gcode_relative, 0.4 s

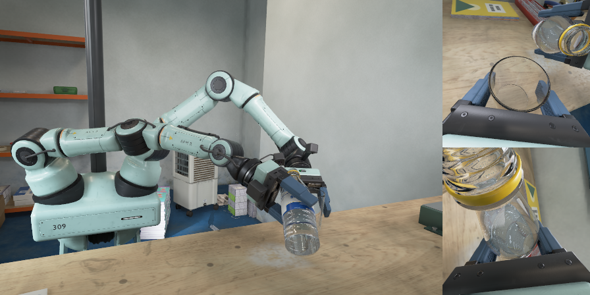R 531 370 88, 81 41 -42, 46 2 89, 66. L 437 462 51, 78 -36 -51, -41 -91 2, 82. Camera 999 -12 313, -91 39 -16, 39 92 3

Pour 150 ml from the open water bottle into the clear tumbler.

T1 G91 G1 X-0.3 Y0.2 Z-0.1 A0.0 B-0.3 C0.0 S59.9
T2 G91 G1 X0.0 Y0.0 Z0.0 A0.0 B0.0 C0.0 S75.6
